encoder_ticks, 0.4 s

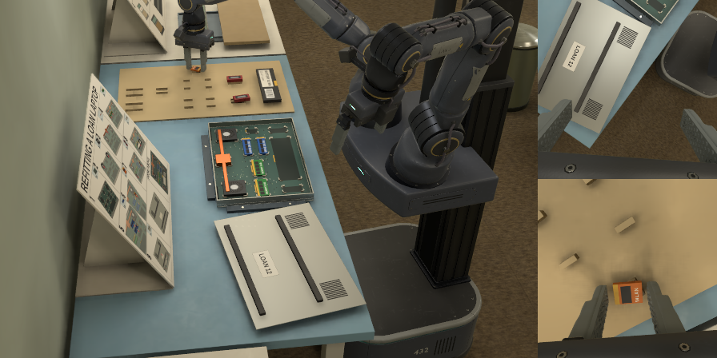R joints 12 44 -37 65 10 65 -95, 503 -515 806, 0 0 -100, 81 -59 0, 39. L joints -2 1 -27 69 -1 102 -94, 359 411 1114, 11 -26 -96, -92 -39 0, 110. Torso joints 401. Base. Camera 866 1501 1907, -23 -76 -60, -96 28 1
2183,2549,1623,2790,2164,2784,967,39,2029,2058,1746,2834,2035,3210,982,110,401,0,0,2048

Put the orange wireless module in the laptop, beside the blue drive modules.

2184,2549,1624,2788,2165,2787,966,0,2029,2058,1746,2834,2035,3210,982,110,401,0,0,2048
